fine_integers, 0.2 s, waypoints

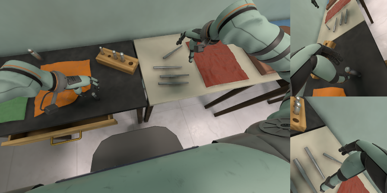R 450 -260 945, 0 0 -100, 99 17 0, 81, tips 13 -10 103, 18 89 104, 3 90 105. L 379 143 872, 0 0 -100, -46 89 0, 33, tips 13 -17 105, 20 -62 106, 6 -62 106. Base. Camera 148 -15 1295, 36 -12 -92, -21 -98 4
45047,-25960,94497,-20257,-24007,-29,8060,1272,-1040,10329,1782,8902,10426,340,8966,10526,37876,14300,87185,7452,-30502,31,3256,1298,-1684,10484,2022,-6202,10550,556,-6198,10568,0,0,0

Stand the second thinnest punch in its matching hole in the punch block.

45077,-26018,94462,-20253,-24004,-32,8060,1258,-1031,10331,1784,8896,10429,337,8961,10529,37853,14191,85448,7455,-30496,36,1966,1297,-2370,10483,2022,-5617,10550,556,-5613,10568,0,-86,-2
